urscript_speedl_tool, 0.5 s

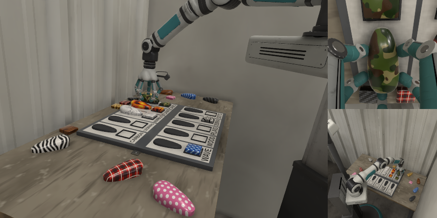R -58 289 1073, 0 100 0, -96 0 -27, 62, tips 0 -44 146, 42 -12 146, 20 28 144, -23 31 145, -30 -10 143. Base. Camera 330, 3 31 95, 100 -9 0

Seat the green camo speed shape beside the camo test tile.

speedl(in_tool([-0.002, 0.001, 0.018, 0.00, 0.00, 0.03]), a=5)
rq_move(180)
set_thumb([0.000, 0.000, 0.000])
set_index([0.000, 0.000, 0.000])
set_middle([0.000, 0.000, 0.000])
set_ring([0.000, 0.000, 0.000])
set_little([0.000, 0.000, 0.000])
set_base([0.000, 0.000, 0.000])
